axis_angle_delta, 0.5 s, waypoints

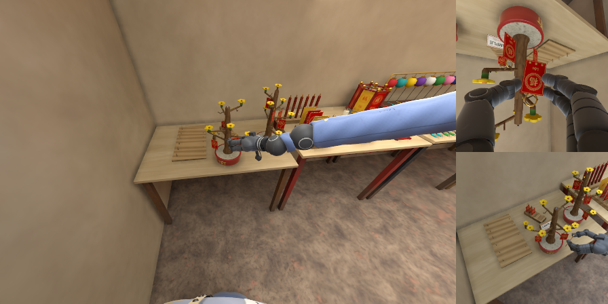R 769 -11 244, 69 56 -46, -61 79 4, 38, tips 0 -31 176, 15 28 177, -15 32 178. Base. Head 3 41. Camera 139 -3 720, 75 4 -66, 5 -100 -1

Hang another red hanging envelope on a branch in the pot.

position: 3.2 7.1 -1.9; rotation: -0.97 -0.07 0.23 8.6; gripper: 2.3; thumb: 0.0 0.3 -0.1; index: 0.0 0.0 0.0; middle: 0.0 -0.4 -0.1
base: 0.0 0.0 -0.1
